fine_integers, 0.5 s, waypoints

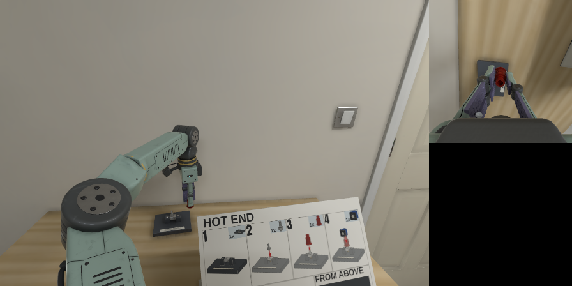R 862 0 928, 0 -1 -100, -99 -16 0, 20. Base. Camera 248 -12 1372, 93 -12 -34, -13 -99 0
86195,19,92847,23815,-20325,90,1982,0,0,0

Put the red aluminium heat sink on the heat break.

88075,7106,91616,26269,-17147,75,10,0,-3,0
